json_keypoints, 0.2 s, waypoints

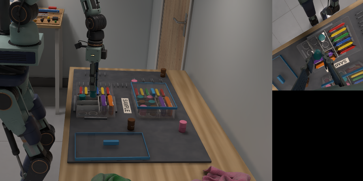R 350 -206 138, 0 -1 -100, 23 97 -1, 30. Base. Camera 298 -1783 822, 14 90 -41, 99 -12 8
{"arm": {"points": [349.8, -204.3, 258.1, 344.0, -230.0, 138.4, 355.8, -181.1, 137.8]}, "base": [0.0, 0.0, 0.000]}

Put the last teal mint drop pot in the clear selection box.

{"arm": {"points": [348.5, -205.2, 223.1, 343.7, -227.9, 103.1, 354.6, -182.6, 103.1]}, "base": [-0.1, -0.2, 0.000]}
